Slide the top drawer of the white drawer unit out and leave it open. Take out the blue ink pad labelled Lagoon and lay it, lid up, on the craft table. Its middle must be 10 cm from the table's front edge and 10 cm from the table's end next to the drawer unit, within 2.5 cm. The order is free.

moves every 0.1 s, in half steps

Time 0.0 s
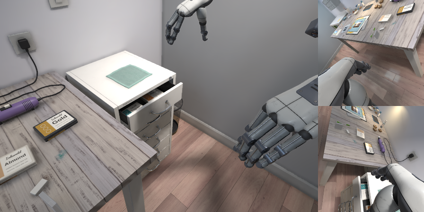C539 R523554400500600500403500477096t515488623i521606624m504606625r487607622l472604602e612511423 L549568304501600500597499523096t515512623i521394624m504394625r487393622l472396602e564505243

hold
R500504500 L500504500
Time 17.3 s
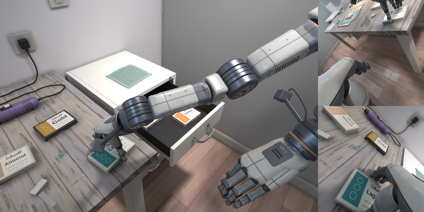C539 R462615340496600501419496558093t515492624i521600625m504599625r487600622l472603603e548563351 L549603304501600500597499523096t515512623i521394624m504394625r487393622l472396602e564540243

R501440498t500496499i500506499m500507500
R505426496503500502500
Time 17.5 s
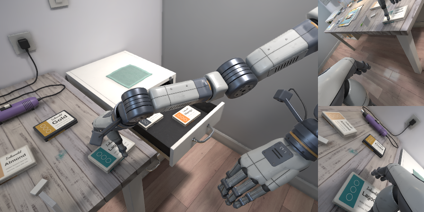C539 R462608339496600501419496558096t515488623i521605624m504606625r487606622l472603603e547563352 L549603304501600500597499523096t515512623i521394624m504394625r487393622l472396602e564540243

R508420491507500507500
R512426489508500510500
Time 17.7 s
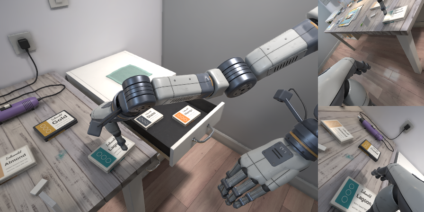C539 R463599339494600504419493558096t515488623i521606624m504606625r487607622l472603603e548563353 L549603304501600500597499523096t515512623i521394624m504394625r487393622l472396602e564540243

R511434491506498509500
R508452496504500505500
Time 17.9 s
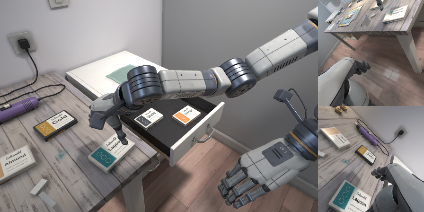C539 R465592338490599506419488558096t515488623i521606624m504606625r487607622l472603603e548564354 L549603304501600500597499523096t515512623i521394624m504394625r487393622l472396602e564540243

R505468496503500502500
R502484497502500501500
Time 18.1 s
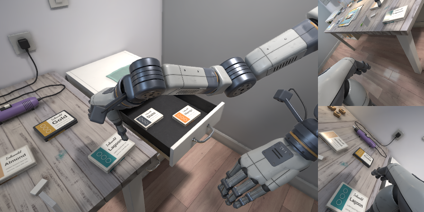C539 R465588338489599507419487558096t515488623i521606624m504606625r487607622l472603603e548563354 L549603304501600500597499523096t515512623i521394624m504394625r487393622l472396602e564540243

hold
hold
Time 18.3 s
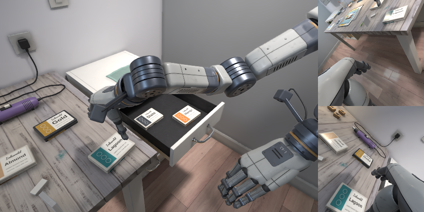C539 R465587337488599507419486558096t515488623i521606624m504606625r487607622l472603603e547563354 L549603304501600500597499523096t515512623i521394624m504394625r487393622l472396602e564540243

hold
hold
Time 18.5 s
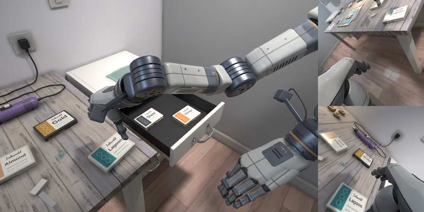C539 R465587337488599507419486558096t515488623i521606624m504606625r487607622l472603603e547563354 L549603304501600500597499523096t515512623i521394624m504394625r487393622l472396602e564540243

hold
hold
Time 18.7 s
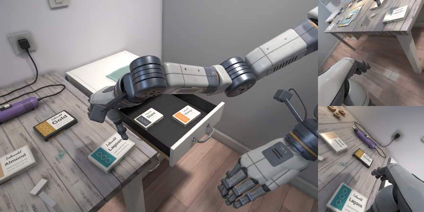C539 R465587337488599507419486558096t515488623i521606624m504606625r487607622l472603603e547563354 L549603304501600500597499523096t515512623i521394624m504394625r487393622l472396602e564540243

hold
hold
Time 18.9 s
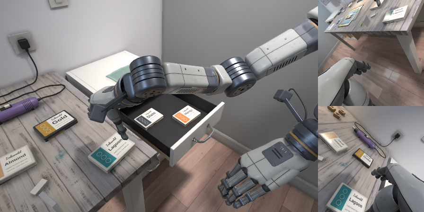C539 R465587337488599507419486558096t515488623i521606624m504606625r487607622l472603603e547563354 L549603304501600500597499523096t515512623i521394624m504394625r487393622l472396602e564540243

done
